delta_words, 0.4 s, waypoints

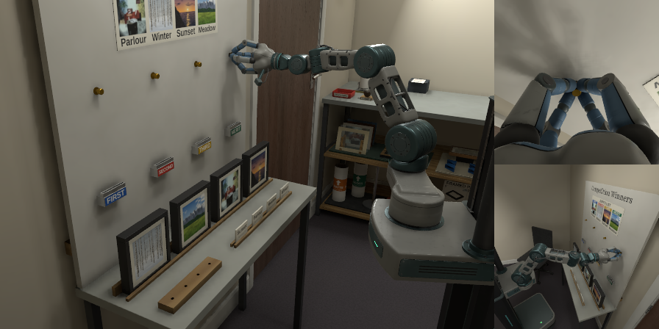R -38 280 1731, -87 -2 49, 2 -100 -1, 11, tips 0 -13 156, 13 0 157, 0 16 157, -17 0 157. Camera 809, 0 38 92, 100 -1 0

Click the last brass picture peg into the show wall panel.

R left 2 tipaway 0 close 11t501511494i484500491m504480489r522499488
